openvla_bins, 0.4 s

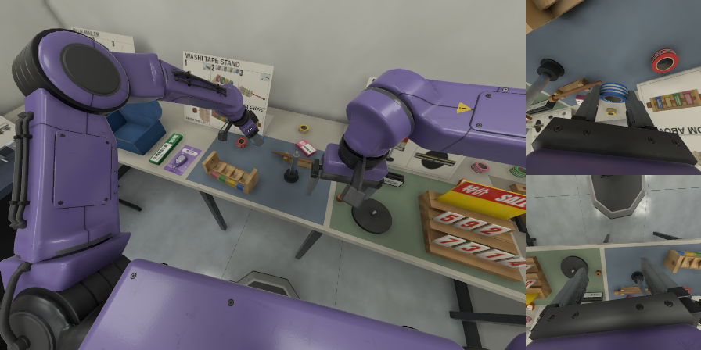R 156 38 399, 0 57 82, -98 -18 12, 94. L -25 -146 709, 38 34 86, -51 -70 50, 47. Base. Head 12 55. Camera 1403, 0 -57 -82

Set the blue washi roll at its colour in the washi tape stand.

128 128 128 128 128 128 255 123 133 106 97 61 88 103 128 128 128 128 128
